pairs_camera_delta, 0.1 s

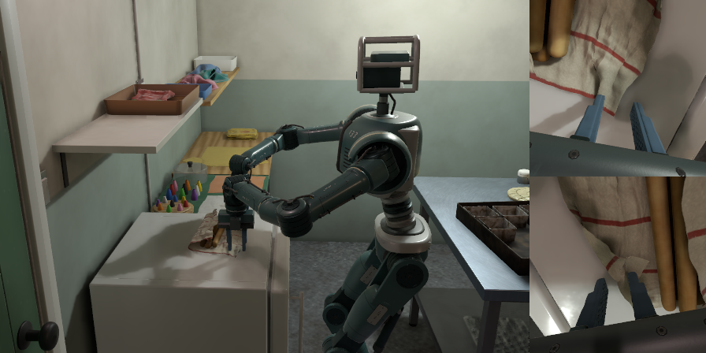R -86 155 1851, 0 95 32, -99 -4 11, 27. L -89 225 1665, 0 95 32, 100 1 -4, 35. Base. Camera 773, 0 -95 -32

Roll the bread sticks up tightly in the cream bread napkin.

R: position x=+0 y=-15 z=-2 rotation rx=+0.0 ry=+0.0 rz=-0.2 | L: position x=-1 y=-14 z=-7 rotation rx=+0.0 ry=-0.1 rz=-0.1 | base forward=+0 left=+0 turn_left=+0.0
